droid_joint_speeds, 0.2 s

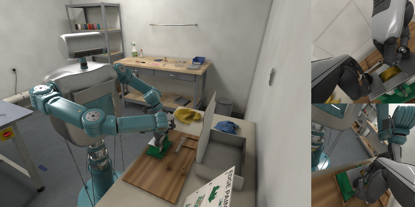R joints 82 -5 -80 44 109 -80 -81, 481 76 112, 0 0 -100, -57 82 0, 8, tips 18 30 107, 18 64 108, 6 43 74. L joints 43 38 -47 124 22 -102 66, 465 198 113, 0 0 -100, -97 -24 0, 8, tips 18 -30 106, 18 -63 108, 6 -43 74. Torso joints 345. Base. Camera 907 -539 721, -52 73 -45, 82 57 -2

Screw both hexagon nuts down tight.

[0.00, -0.03, 0.01, -0.05, 0.00, -0.05, -0.07, 0.98, 0.000, 0.004, -0.002, 0.000, -0.018, 0.000, 0.000, 0.000, 0.000, 0.01, -0.01, 0.00, -0.02, -0.01, -0.02, 0.02, 0.99, -0.005, -0.018, 0.000, 0.002, 0.023, 0.000, 0.000, 0.000, 0.000, 0.000, 0.000, 0.000, 0.00]
